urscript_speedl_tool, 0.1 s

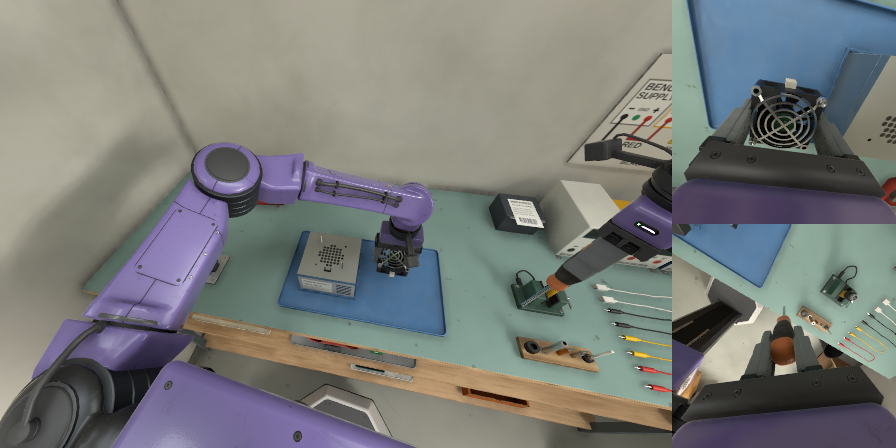R 361 301 182, 0 100 0, 85 1 52, 29. L 152 552 343, 0 100 0, -98 0 18, 80. Base. Head 16 50. Camera 642, 0 77 64, 100 0 0

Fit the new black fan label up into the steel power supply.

speedl(in_tool([0.000, 0.000, 0.000, 0.00, 0.00, 0.00]), a=5) # right
rq_move(205) # right
speedl(in_tool([0.017, 0.153, -0.120, 0.00, 0.00, 0.00]), a=5) # left
rq_move(67) # left
set_base([0.000, 0.000, 0.00])
set_head([0.00, 0.00])
